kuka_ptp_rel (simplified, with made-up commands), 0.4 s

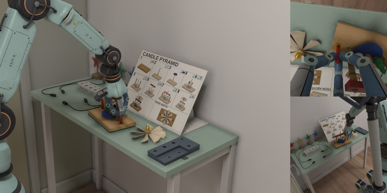R joints 5 6 115 4 33 -73, 465 -29 71, 23 1 -97, 41 91 10, 4, tips 0 -12 146, 8 5 146, -9 5 145. Torso joints 76. Base. Camera -440 -1146 724, 63 68 -38, 74 -67 2

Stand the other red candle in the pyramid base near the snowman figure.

PTP_REL {A1 -0.23, A2 1.27, A3 0.44, A4 -0.35, A5 -1.56, A6 0.40}
GRIP(3.9)
